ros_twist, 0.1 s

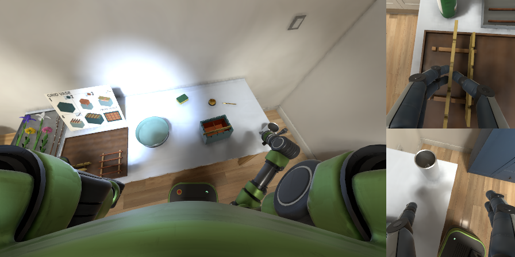R 381 -446 218, 19 -49 -85, -86 -49 9, 126, tips 0 -75 146, 12 74 147, -12 74 147. L 243 789 72, -17 40 -90, 97 21 -8, 1, tips 0 10 145, 12 -8 147, -12 -8 146. Base. Camera 97 2 909, 48 0 -88, 0 -100 0

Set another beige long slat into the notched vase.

right_twist: {linear: {x: 0.000, y: 0.000, z: 0.000}, angular: {x: 0.00, y: 0.00, z: 0.00}}
right_gripper: {position: 0.126}
right_thumb: {thumb_x: 0.000, thumb_y: 0.000, thumb_z: 0.000}
right_index: {index_x: 0.000, index_y: 0.000, index_z: 0.000}
right_middle: {middle_x: 0.000, middle_y: 0.000, middle_z: 0.000}
left_twist: {linear: {x: -0.002, y: -0.004, z: 0.182}, angular: {x: 0.00, y: 0.00, z: 0.00}}
left_gripper: {position: 0.000}
left_thumb: {thumb_x: 0.000, thumb_y: 0.000, thumb_z: 0.000}
left_index: {index_x: 0.000, index_y: 0.000, index_z: 0.000}
left_middle: {middle_x: 0.000, middle_y: 0.000, middle_z: 0.000}
cmd_vel: {linear: {x: 0.000, y: 0.000}, angular: {z: 0.00}}
